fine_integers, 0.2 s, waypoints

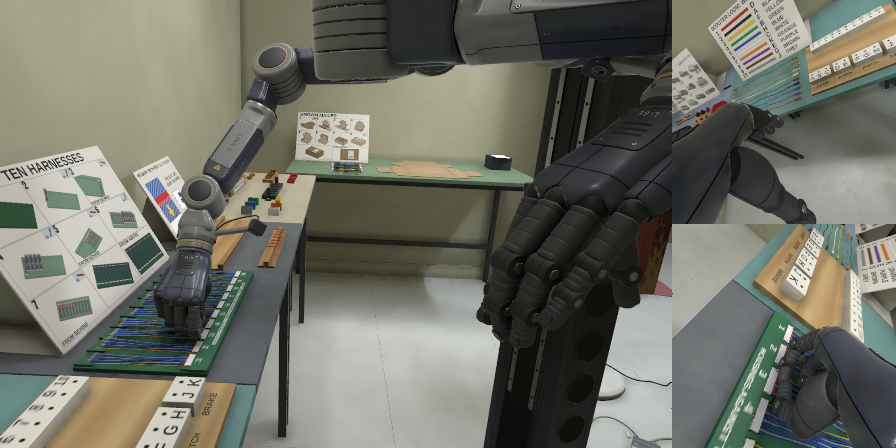R 539 -109 5, 1 0 -100, 37 93 0, 0, tips 17 41 106, 22 51 108, 7 43 68, -9 40 60, -21 39 54. L 304 380 274, 0 0 -100, -100 0 0, 96, tips 15 12 123, 21 -106 124, 4 -106 125, -13 -107 122, -28 -104 102. Base. Camera 559 603 411, -33 -90 -28, -94 33 4
53924,-10918,517,5818,30734,29,0,1741,4148,10580,2192,5120,10801,657,4343,6803,-942,3986,5987,-2108,3930,5409,30397,38013,27367,22198,-22208,-57,9600,1505,1200,12308,2110,-10567,12423,401,-10621,12530,-1254,-10690,12154,-2815,-10437,10222,0,0,0

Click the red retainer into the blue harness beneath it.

53610,-10677,246,5610,30944,74,31,1813,4593,10320,2090,4474,10371,657,4343,6503,-944,3991,5770,-2104,4029,5274,30208,38059,27408,22203,-22212,-40,9600,1505,1200,12308,2110,-10567,12423,401,-10621,12530,-1254,-10690,12154,-2815,-10437,10222,-27,5,-1
